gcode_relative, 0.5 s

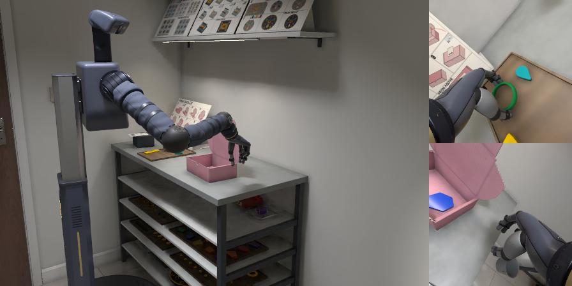R 548 -267 979, 1 0 -100, 93 36 0, 41, tips 15 19 124, 24 75 126, 6 75 125, -10 40 66, -21 39 59. L 491 468 870, 1 0 -100, -99 11 -1, 71, tips 15 -2 124, 24 -88 125, 6 -88 125, -10 -40 62, -21 -39 56. Base. Camera -214 -1735 1457, 40 89 -23, 91 -41 0

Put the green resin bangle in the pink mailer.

T1 G91 G1 X0.0 Y0.0 Z0.0 A0.0 B0.0 C0.0 S41.4
T2 G91 G1 X0.4 Y0.3 Z31.5 A0.0 B0.0 C0.0 S55.0
T2 M100 (index) -0.4 1.0 0.0
T2 M100 (middle) 0.0 1.4 0.0
T2 M100 (ring) 0.1 -0.5 -2.9
T2 M100 (little) -0.6 0.0 -2.1
